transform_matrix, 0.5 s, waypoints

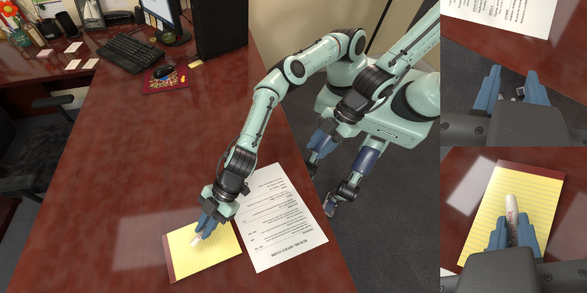R 696 -203 54, 70 -6 -71, -9 -100 0, 15. L 320 -70 107, 36 -19 -91, -48 -88 0, 34. Camera 761 -18 654, -42 -43 -80, -62 78 -10
right matrix: 0.705 -0.086 0.704 0.696 -0.059 -0.996 -0.063 -0.203 0.707 0.003 -0.707 0.054; gripper: 0.015
left matrix: 0.803 -0.476 0.360 0.320 -0.435 -0.880 -0.193 -0.070 0.408 -0.002 -0.913 0.107; gripper: 0.034

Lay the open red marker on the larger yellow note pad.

right matrix: 0.710 -0.086 0.699 0.696 -0.062 -0.996 -0.060 -0.203 0.701 0.000 -0.713 0.026; gripper: 0.000
left matrix: 0.803 -0.476 0.358 0.320 -0.435 -0.880 -0.193 -0.070 0.407 -0.001 -0.913 0.107
